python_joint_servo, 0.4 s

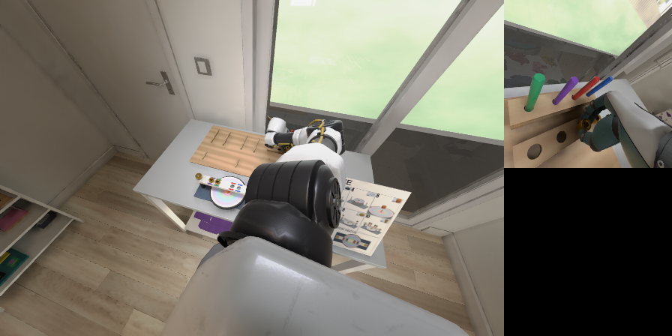R joints -31 65 65 42 -68 126, 91 -765 851, 0 0 -100, -70 -72 0, 16, tips 15 30 124, 24 61 126, 7 61 125, -9 40 59, -21 40 53. Torso joints 455. Base. Head -67 53. Camera 18 -76 1549, 23 -55 -80, -92 -39 0
arm.servo_j([-0.541, 1.131, 1.142, 0.737, -1.189, 2.200])
arm.gripper.move(0.016)
arm.move_thumb(0.015, 0.030, 0.124)
arm.move_index(0.024, 0.061, 0.126)
arm.move_middle(0.007, 0.061, 0.125)
arm.move_ring(-0.009, 0.040, 0.059)
arm.move_little(-0.021, 0.040, 0.053)
torso.move(0.455)
base.move(0.000, 0.000, 0.000)
head.move(-1.170, 0.926)

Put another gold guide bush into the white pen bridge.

arm.servo_j([-0.329, 1.151, 1.200, 0.722, -1.462, 2.220])
arm.gripper.move(0.001)
arm.move_thumb(0.017, 0.044, 0.120)
arm.move_index(0.022, 0.052, 0.123)
arm.move_middle(0.006, 0.055, 0.123)
arm.move_ring(-0.010, 0.042, 0.057)
arm.move_little(-0.021, 0.042, 0.050)
head.move(-1.169, 0.926)
